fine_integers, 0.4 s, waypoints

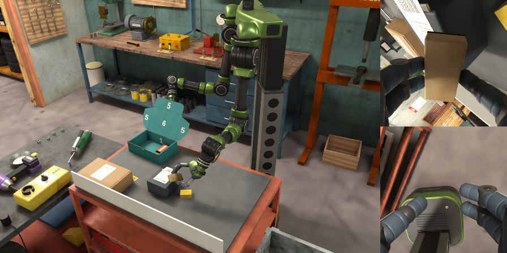R 490 -216 858, 7 10 -99, -3 -99 -10, 36, tips 0 -27 146, 12 26 146, -12 26 147. L 457 571 946, 84 -17 -51, -24 74 -63, 33, tips 0 24 145, 12 -26 147, -12 -26 147. Base. Camera 401 1793 1968, -1 -86 -52, -100 4 -4
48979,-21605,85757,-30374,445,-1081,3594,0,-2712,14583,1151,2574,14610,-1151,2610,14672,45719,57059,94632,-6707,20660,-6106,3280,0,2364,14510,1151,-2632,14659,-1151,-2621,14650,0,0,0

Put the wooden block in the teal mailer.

48969,-21665,85750,-30372,445,-1087,3605,0,-2790,14564,1151,2584,14604,-1152,2619,14666,49765,45285,97552,-14628,12729,-9686,1789,0,1485,14253,1152,-2024,14539,-1151,-1864,14484,-1,0,2
